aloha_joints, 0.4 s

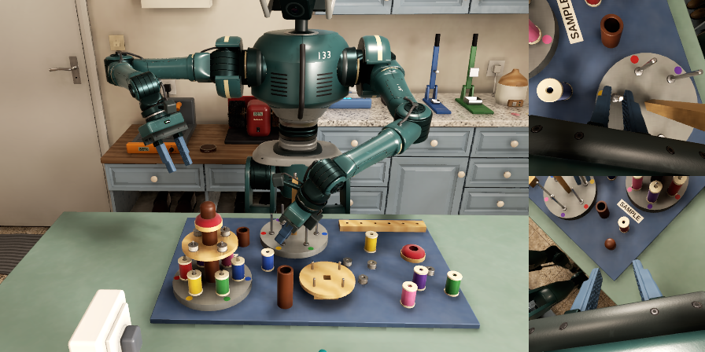R joints 116 91 -114 124 -78 66 -25, 382 -313 190, 27 39 -88, 82 -57 0, 45. L joints 76 9 -91 61 -71 70 -75, 494 -53 53, -25 -44 -86, -87 49 0, 18. Torso joints 467. Base. Camera 1435 -66 643, -91 -3 -42, -3 100 -1
[1.328, 0.163, -1.596, 1.059, -1.236, 1.222, -1.309, 0.16, 2.027, 1.596, -1.984, 2.163, -1.354, 1.159, -0.428, 0.41, 0.467, 0.000, 0.000, 0.000]

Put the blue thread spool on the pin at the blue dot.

[1.379, 0.195, -1.565, 1.049, -1.205, 1.294, -1.331, 0.39, 2.027, 1.596, -1.983, 2.163, -1.354, 1.159, -0.428, 0.41, 0.467, 0.000, 0.000, 0.000]
